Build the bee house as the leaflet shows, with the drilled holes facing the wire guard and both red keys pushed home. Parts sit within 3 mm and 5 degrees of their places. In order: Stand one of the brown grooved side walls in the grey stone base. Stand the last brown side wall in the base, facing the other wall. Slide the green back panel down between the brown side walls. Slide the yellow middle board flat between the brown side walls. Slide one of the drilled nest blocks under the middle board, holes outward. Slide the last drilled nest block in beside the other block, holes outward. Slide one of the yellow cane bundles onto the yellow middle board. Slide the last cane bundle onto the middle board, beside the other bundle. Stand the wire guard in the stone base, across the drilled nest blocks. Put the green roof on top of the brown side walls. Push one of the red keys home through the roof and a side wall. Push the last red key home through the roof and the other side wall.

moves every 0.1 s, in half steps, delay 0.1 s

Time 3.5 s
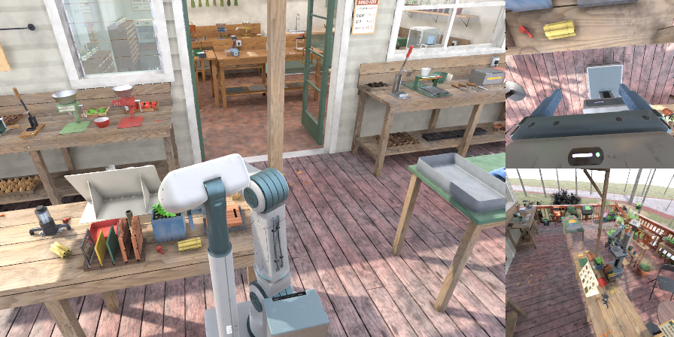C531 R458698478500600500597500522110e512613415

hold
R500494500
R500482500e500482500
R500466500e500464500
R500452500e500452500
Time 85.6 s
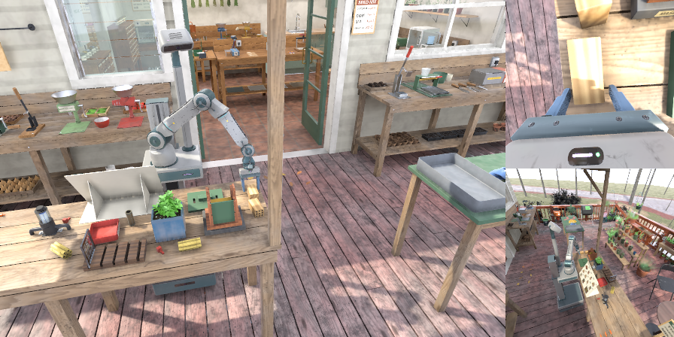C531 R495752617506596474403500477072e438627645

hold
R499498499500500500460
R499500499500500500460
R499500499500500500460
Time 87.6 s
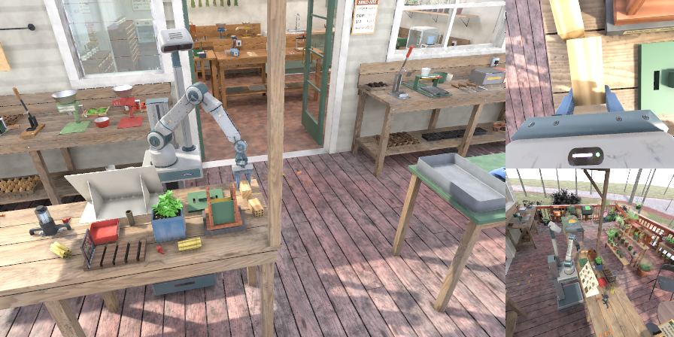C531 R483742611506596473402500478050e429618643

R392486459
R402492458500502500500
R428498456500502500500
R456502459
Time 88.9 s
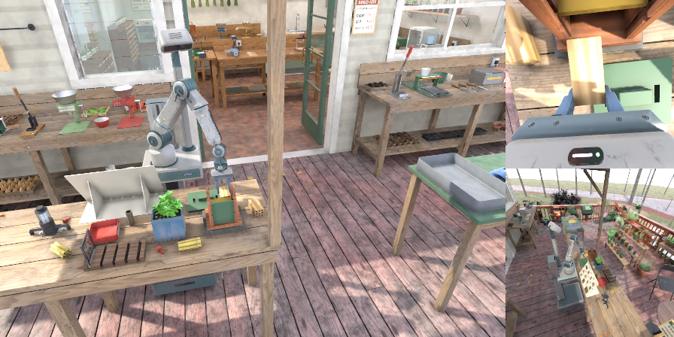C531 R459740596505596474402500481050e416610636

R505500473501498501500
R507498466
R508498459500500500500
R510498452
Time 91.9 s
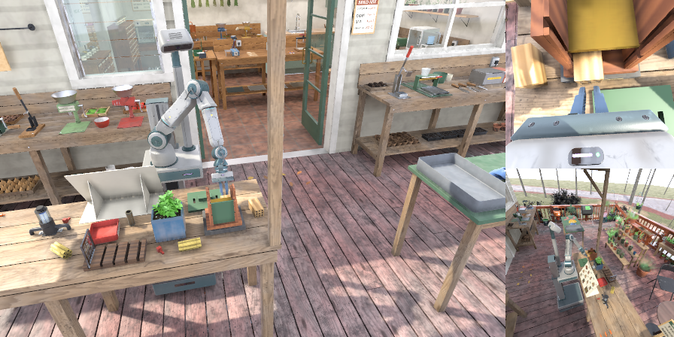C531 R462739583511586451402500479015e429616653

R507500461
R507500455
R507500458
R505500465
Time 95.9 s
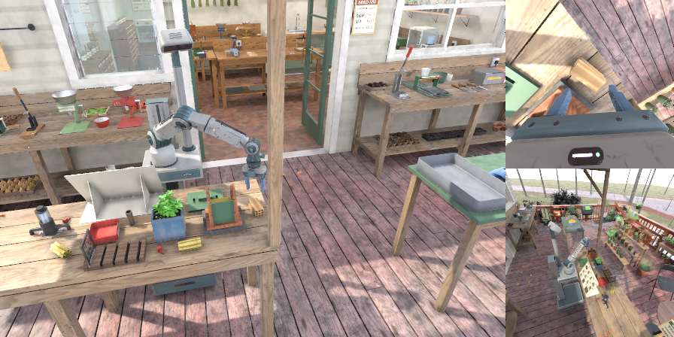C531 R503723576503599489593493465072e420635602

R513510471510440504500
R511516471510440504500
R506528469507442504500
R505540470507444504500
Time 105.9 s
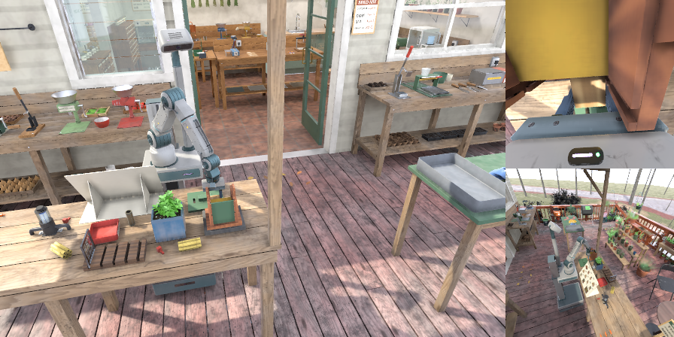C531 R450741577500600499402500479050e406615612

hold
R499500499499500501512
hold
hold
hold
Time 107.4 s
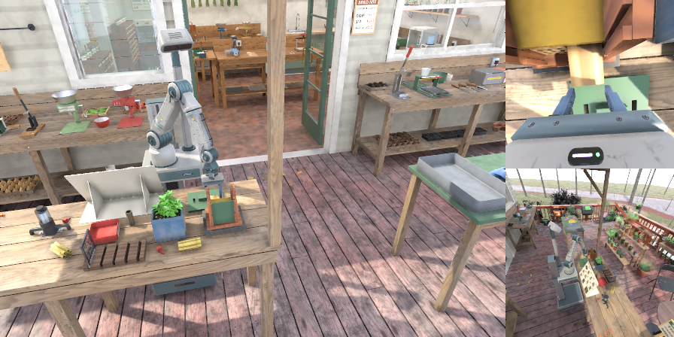C531 R448741584505597475402499479057e412610628

R501494499468500492482
R503494497470500495500
R504492496475500497483
R505494485483500497500
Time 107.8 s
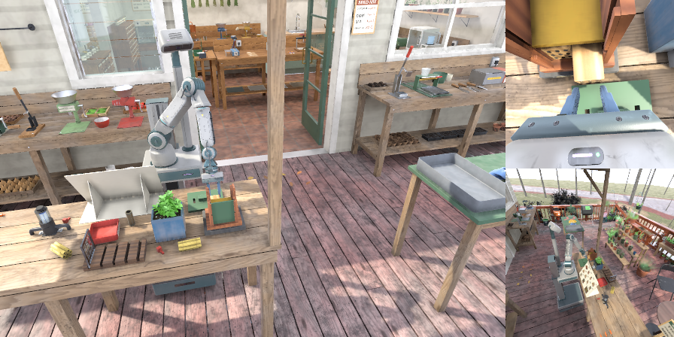C531 R448740584509589455402500479025e424612651

R505496473492500497491
R505500462
R507500458
R508502456
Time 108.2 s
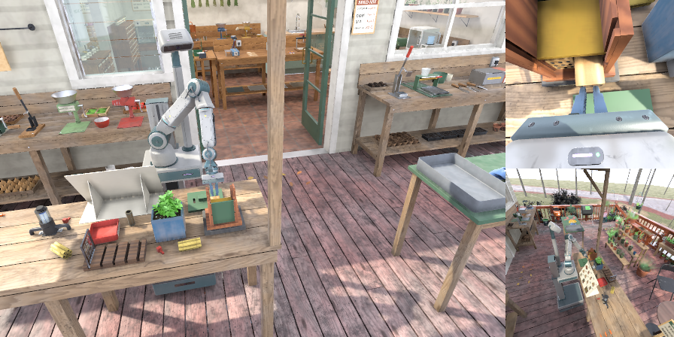C531 R450739579511586450402501480013e429616656

R508500456
R505500462
R505500470
R503500480
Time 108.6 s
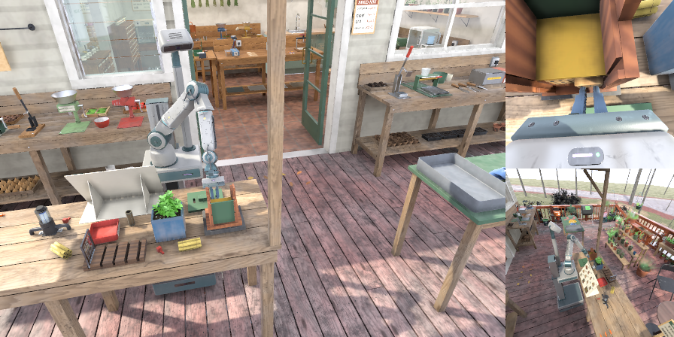C531 R451739570511586450402500480013e428617648

R503500486
R500500492
hold
hold
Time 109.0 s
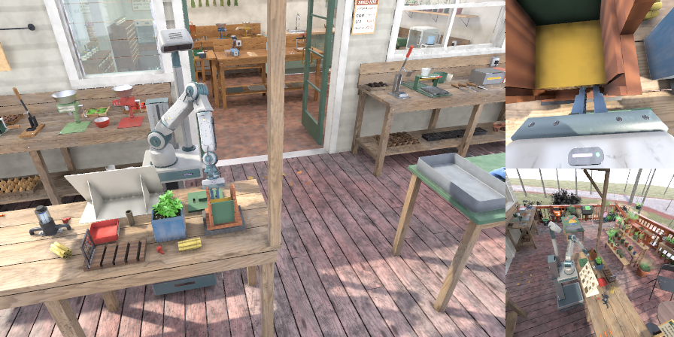C531 R452739568511586450402500480013e428617645

R498498510
R497496523
R492490546499500499500
R487478562497504497500
R489454561492510491500
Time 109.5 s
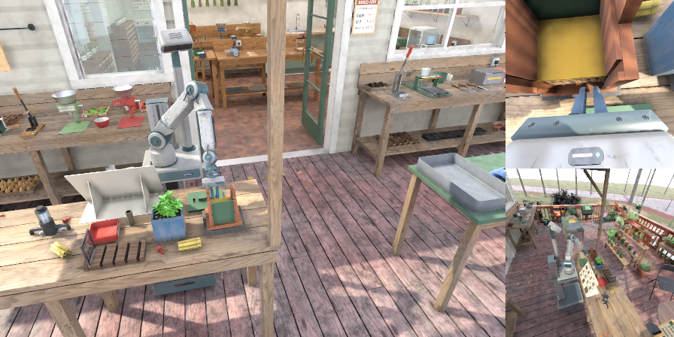C531 R451739572511586450402501480013e428616649

R492430541488518487503
R497412508485526481500
R502402476482534478518
R501400449482538478500
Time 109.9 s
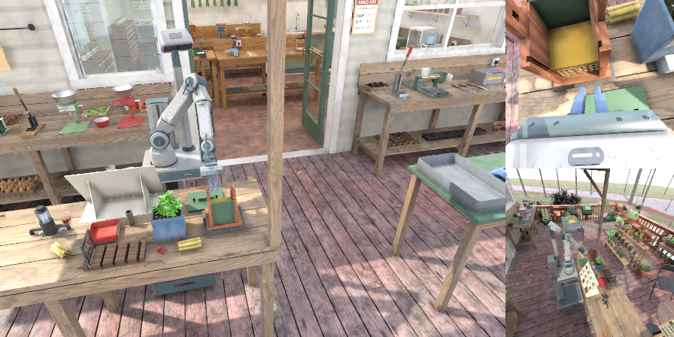C531 R449726581512581443401508491016e422611667

R502402435484538480518
R496410426488540481500e492492497
R489418422491542484516e496494482
R484426419495544486500
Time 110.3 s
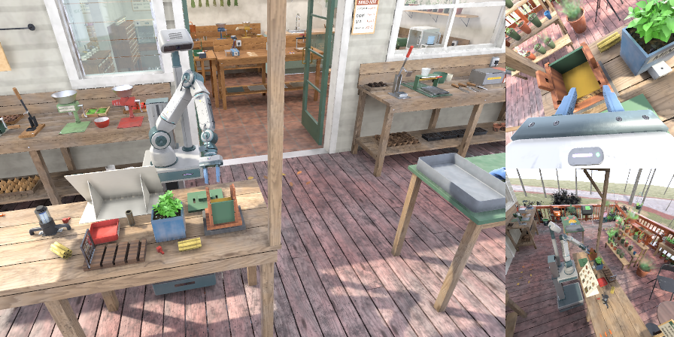C531 R449707569507574433404523516050e419609672

R477434417498546486500
R472446416502548487500
R470460416509548489500
R471476417516546488500
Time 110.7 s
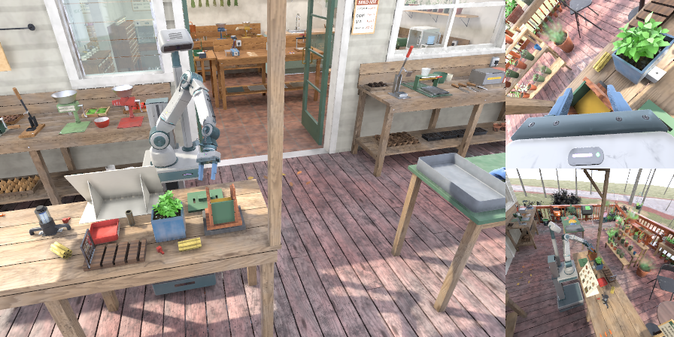C531 R445693553491573432417532545066e420609663

R471490420520546486500
R474508423526544484500
R479522426530540482500
R483540427533534480500
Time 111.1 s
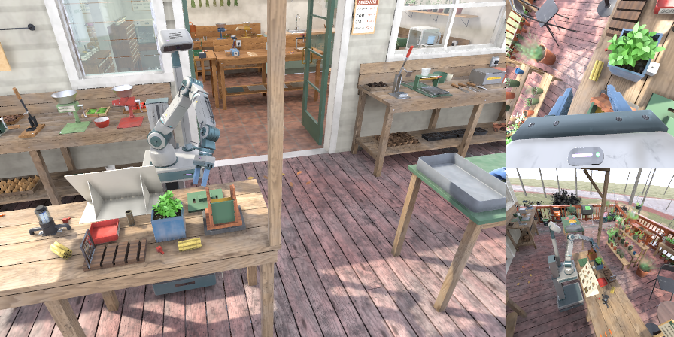C531 R440690536478583448439530574066e423613644

R488554432535530478500
R493570438535526475500
R497582442535520475500
R500596450532516475500
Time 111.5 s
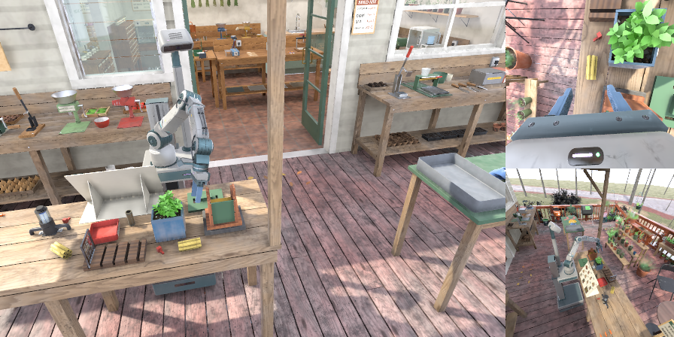C531 R439700522482595475461517591066e423624618

R502606459527514477500
R502614470520510481500
R502616482515508486500
R502608490507504490500
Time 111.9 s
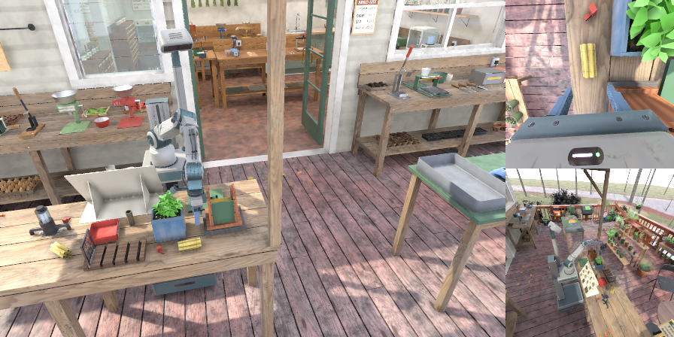C531 R439721513496600496473502596066e419639597

R502592496503502494500
R499564499
R500538500500500500500
R500514500
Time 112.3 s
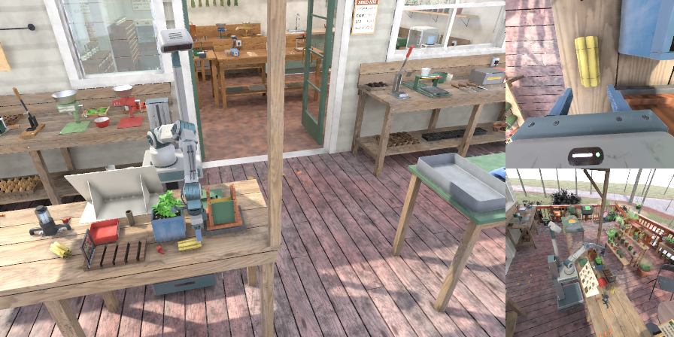C531 R439740512500600500475500597066e419649591

hold
hold
hold
R499506501
R499516501
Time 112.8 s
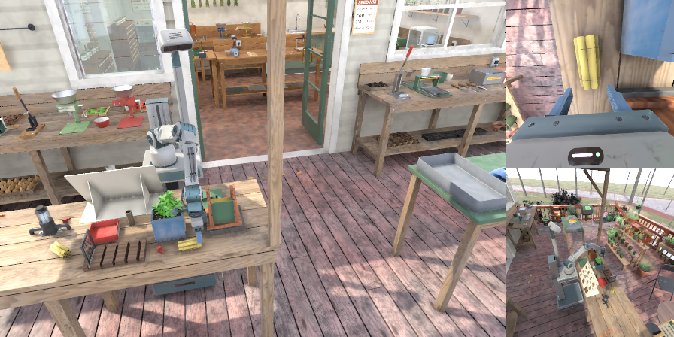C531 R439741512500600500475500597066e419650590

R499530501500498500500
R499538501
R499544501501498499500
R499542501
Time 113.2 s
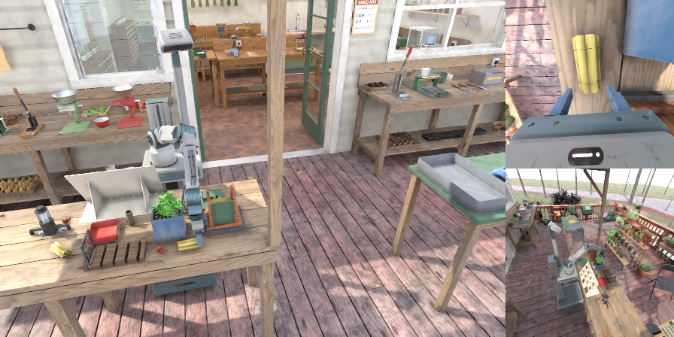C531 R439747512500600500474500597066e419652589

R499532501
R500522503500498500500
R501512501
hold
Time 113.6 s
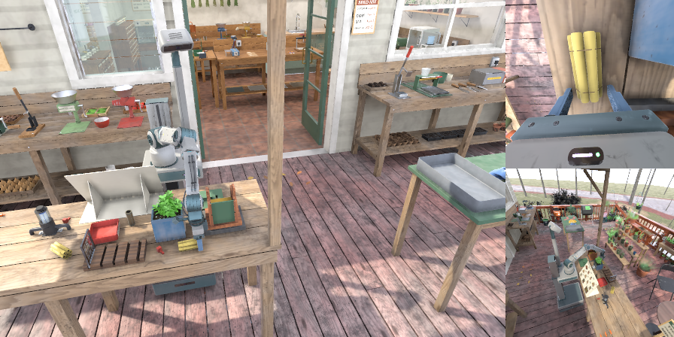C531 R439754512500600501473499596066e419656588

hold
R500498500500500500460
R500498500500500500460
R500500500500500500460
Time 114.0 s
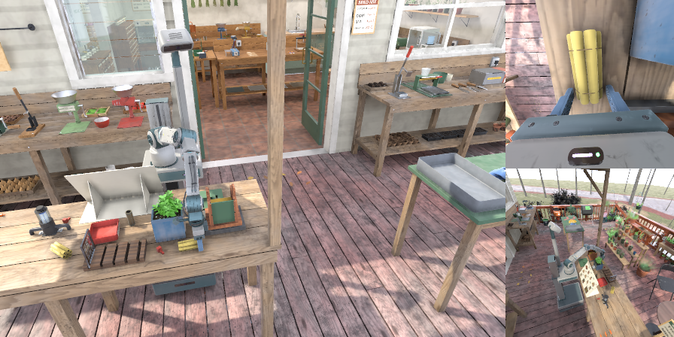C531 R439754512500600501473499596046e419656588

R500500500500500500490
R500496500500500500490
R500480500500500500490
R500464500e501480510
R499470501e504484510
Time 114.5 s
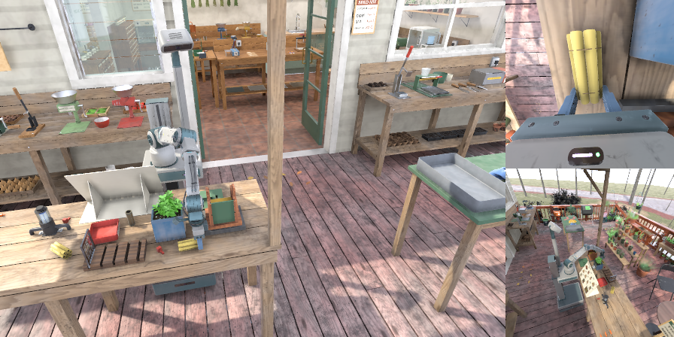C531 R439753512500600501473499596044e419656588

R499488501
hold
hold
hold
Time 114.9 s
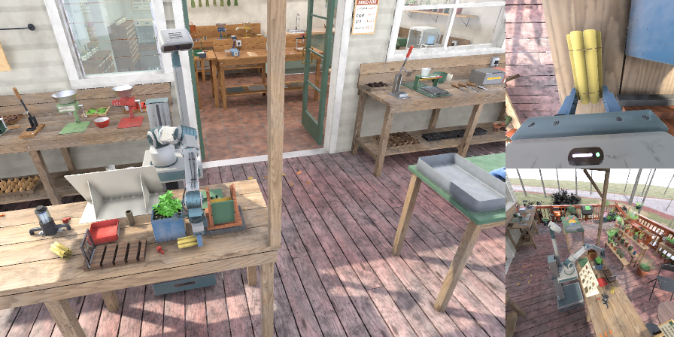C531 R439749513500600501473499596044e420654589

hold
R501482501499498499500
R507462504497496500500
R514428509494492497500
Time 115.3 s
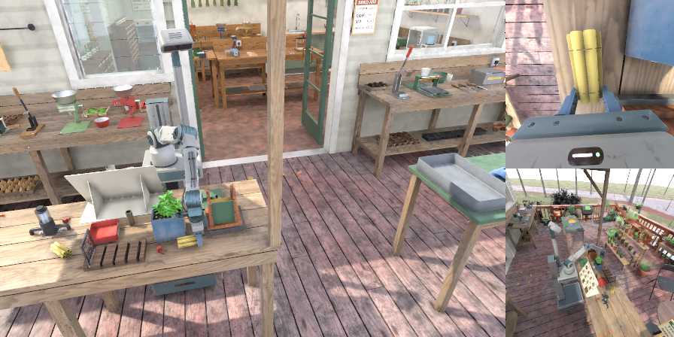C531 R439747513501600500472500596044e420653589

R521406513492488497500
R528386518489482494500
R533384524487478495500
R537386528486476494500
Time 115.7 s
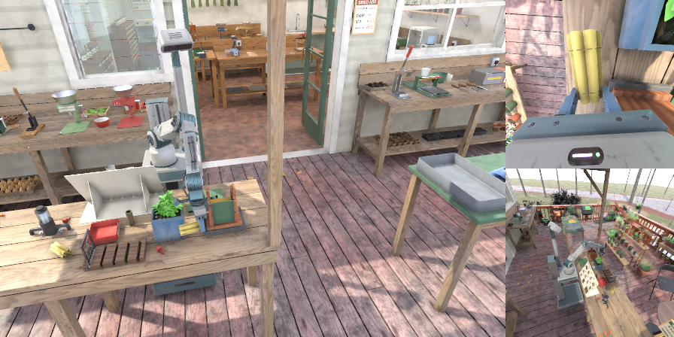C531 R444728516504600494462507592044e419640596

R540388531485474495500
R543392536483472494500
R546394542483472494500
R544402549483470494500
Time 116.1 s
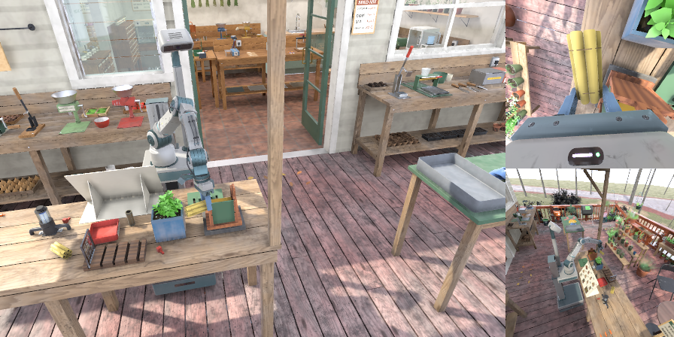C531 R452705523511598484447519582044e416624609

R544408555482466495500
R544418566482462495500
R542426576483462497500
R537442586484460498500
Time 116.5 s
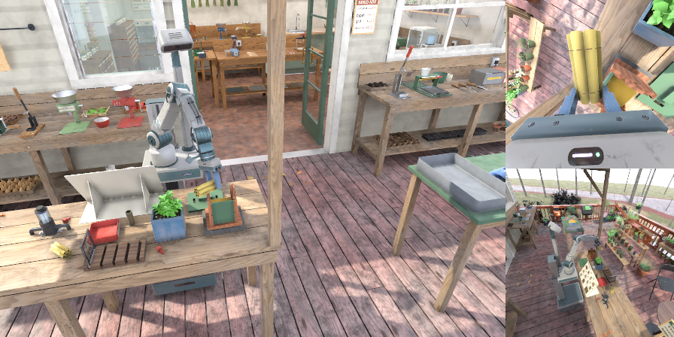C531 R461687535520595475429531563044e410611623

R532458594487458501500
R521482601490458504500
R513502606493458507500
R500524608496458510500
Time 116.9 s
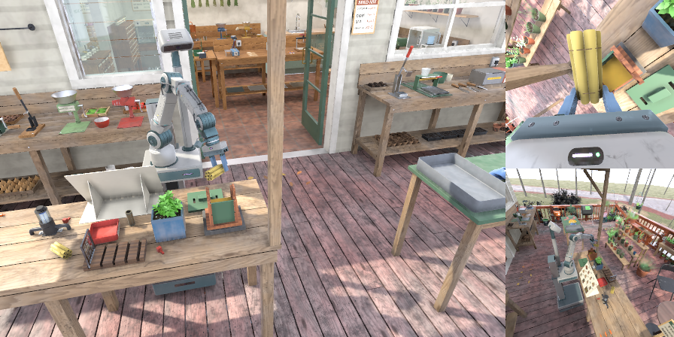C531 R466681555527593473414535537044e401601636

R492542607498460513500
R480558601502464514500
R474568594505466517500
R465578588508468517500e497496517
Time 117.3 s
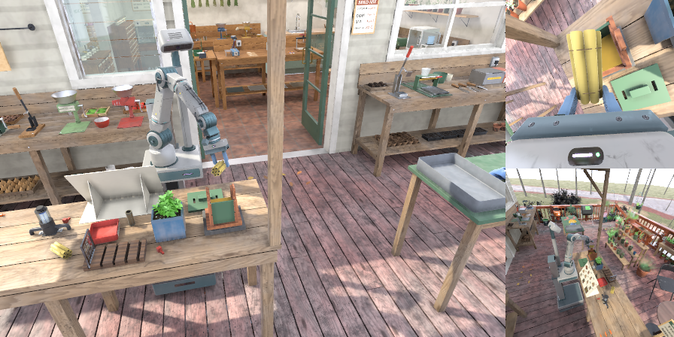C531 R463690576525595479405528512044e393597644

R461584584509472519500
R456588578511474520500
R452592568512476522500
R451592552514478523500
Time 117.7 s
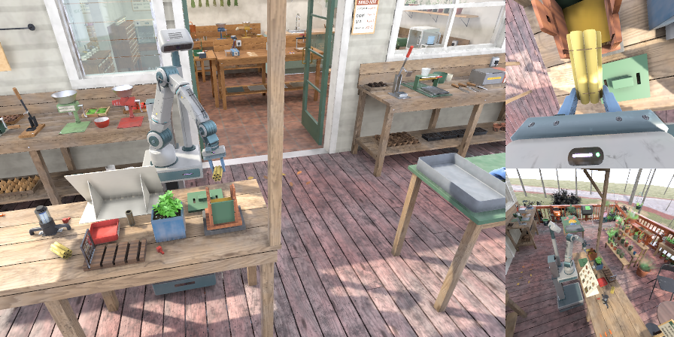C531 R455707593515598490401515493044e394596646

R454588538514480523500
R466572513511484517500
R478552494508490512500
R491528481
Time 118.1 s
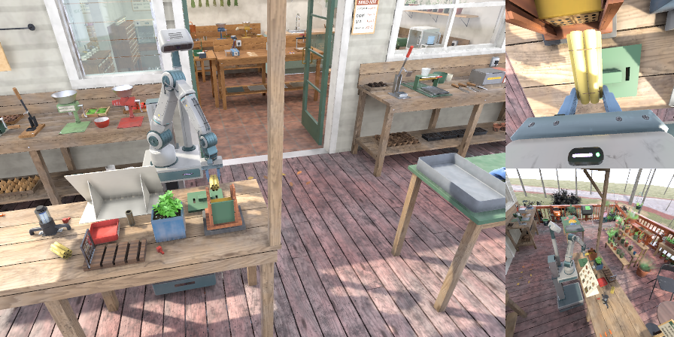C531 R446724599502600499402502481044e402600642

R499512484
hold
hold
hold
R502500493
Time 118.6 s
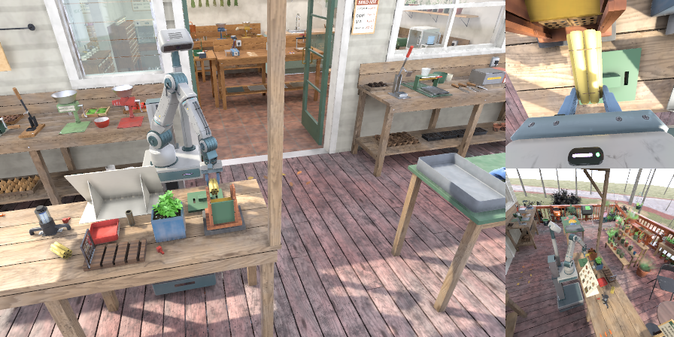C531 R446726596501600500402501480044e405603638

R500500486
R502500476
R505498470
R507500461
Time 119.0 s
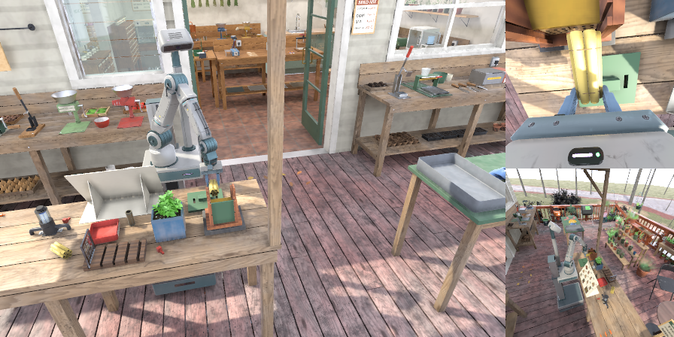C531 R447726593501600500402501480044e406603637

R508500454
R510500446
R510500444
R510500444
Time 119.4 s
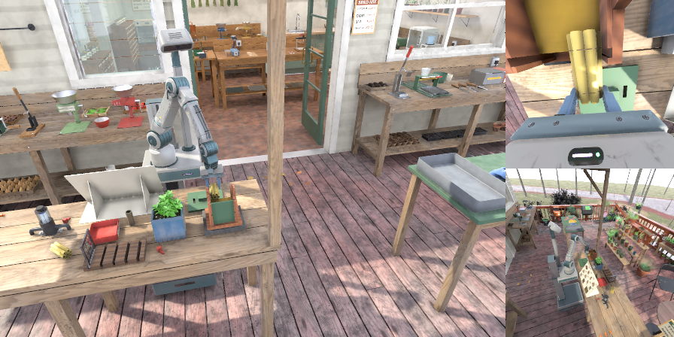C531 R449726583501600500402501480044e408606632

R508502451
R505504465
R503504480
R502502490
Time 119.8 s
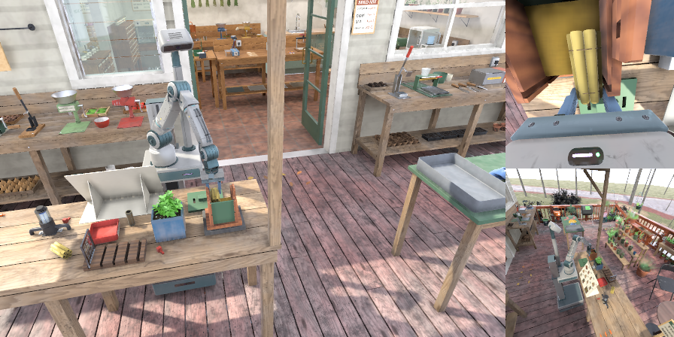C531 R451727574501600500402501480044e411610627

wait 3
R501502501
hold
hold
R501502501501498499513
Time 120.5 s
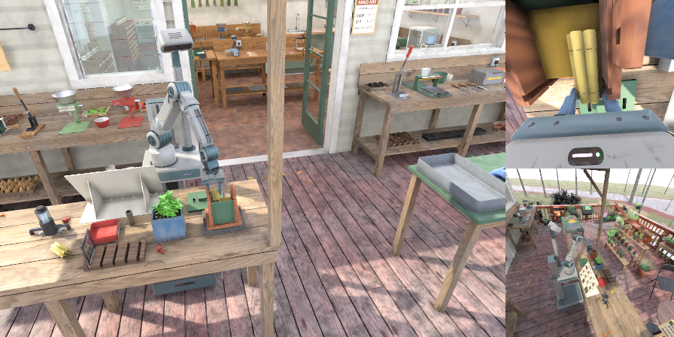C531 R451727574501600500402501480044e411610626

hold
R500500500500500500500
hold
hold
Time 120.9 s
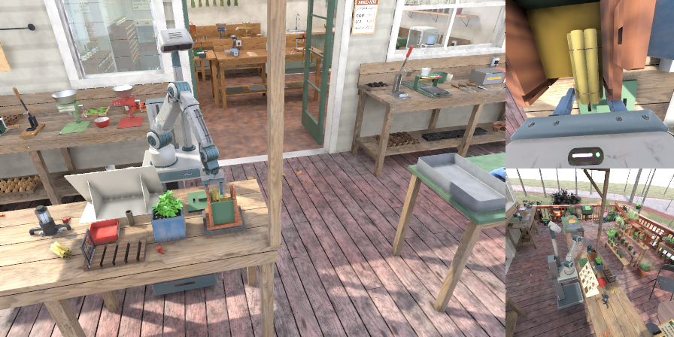C531 R451727574501600500402501480057e411610626

hold
R498498513
R495498527
R495496530
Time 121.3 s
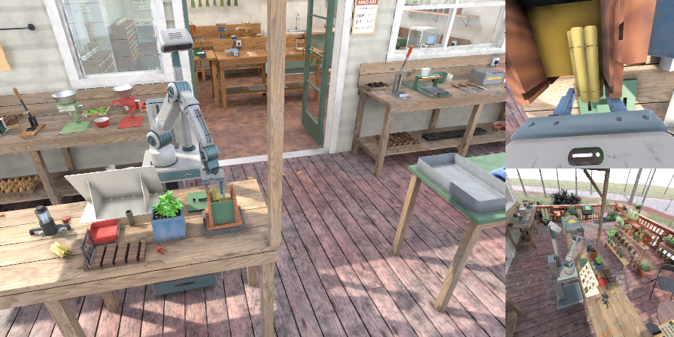C531 R451727575501600500402501480057e411610626

R495494521
R497494511
hold
hold
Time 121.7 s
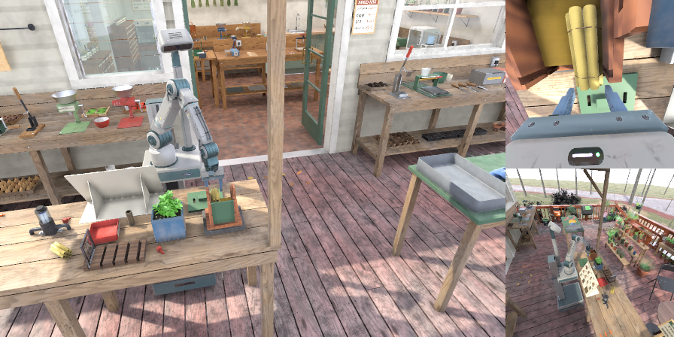C531 R450726579501600500402501479057e410608629

R499500499501500501460
R499500499501500501460
R500500500500500500476
R500500500
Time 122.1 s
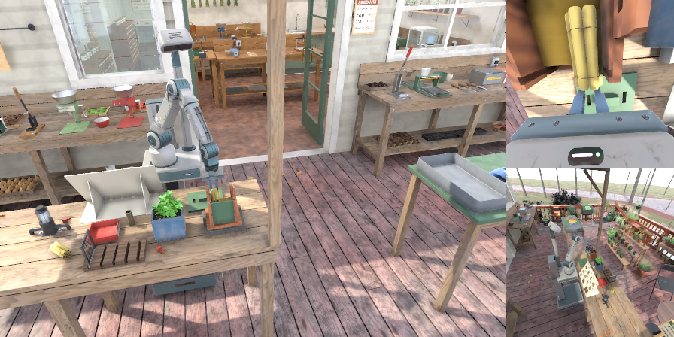C531 R450726579501600500402501480017e410608629

R501500499
R502500490
R502500479
R505500468
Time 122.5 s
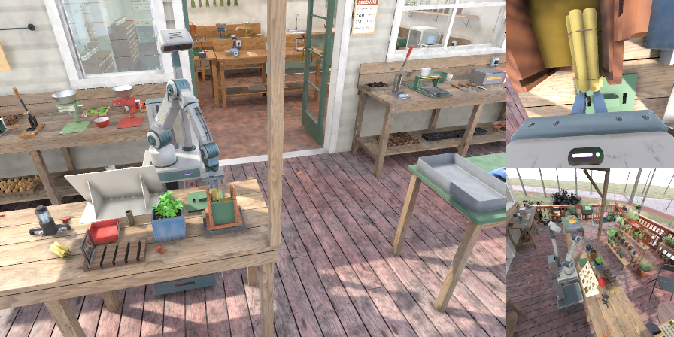C531 R450726578501600500402501480013e410608629

R507500461
R507500463
R505500470
R505500482
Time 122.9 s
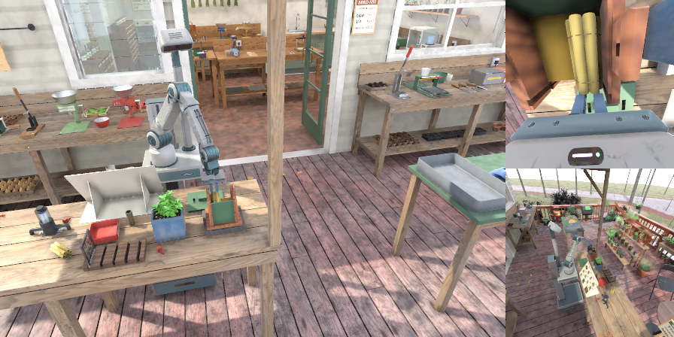C531 R451726571501600500402501480013e411611625

R503500489
hold
R500500497
hold
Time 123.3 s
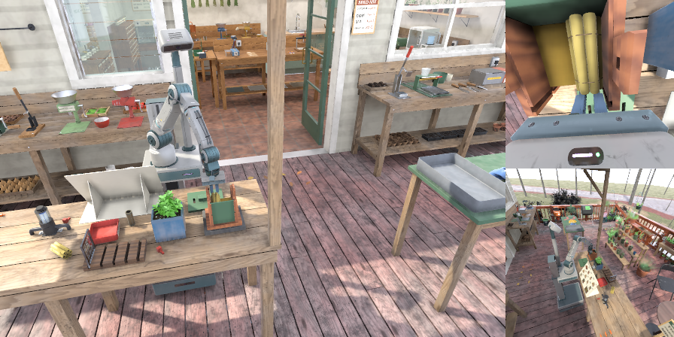C531 R452726568501600500402501480013e412612623

hold
R498498510
R494496522e499490520
R481492541500498503500
R463488554501498504500
